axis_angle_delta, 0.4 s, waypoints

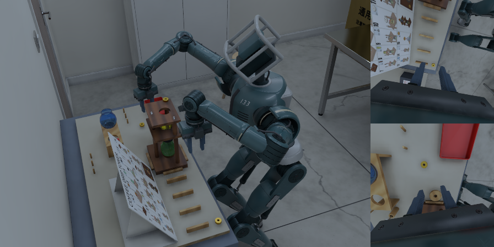R 475 -294 160, 0 0 -100, -95 -30 0, 41. L 400 240 314, 0 1 -100, -100 -2 0, 36. Base. Camera 717 1250 1252, -21 -76 -61, -95 30 -5

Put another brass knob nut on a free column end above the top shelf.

right position: 3.4 -4.9 -9.4; rotation: 0.02 0.00 1.00 13.0; gripper: 4.0
left position: 0.0 0.0 0.0
base: 0.0 0.0 0.0
